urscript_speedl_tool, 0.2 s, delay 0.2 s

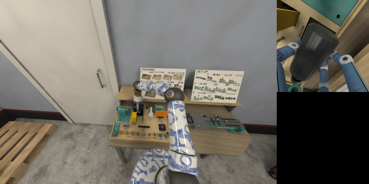R 0 698 578, 2 100 2, 6 -2 100, 33, tips 0 -57 146, 5 7 146, -4 6 147. Base. Head 4 42. Camera 812, 0 67 74, 100 0 0

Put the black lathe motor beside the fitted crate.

speedl(in_tool([-0.001, -0.009, -0.002, 0.00, 0.00, 0.00]), a=5)
rq_move(131)
set_thumb([0.000, -0.119, 0.024])
set_index([0.252, 0.149, 0.097])
set_middle([-0.258, 0.157, 0.104])
set_base([0.000, 0.000, 0.00])
set_head([0.00, 0.00])
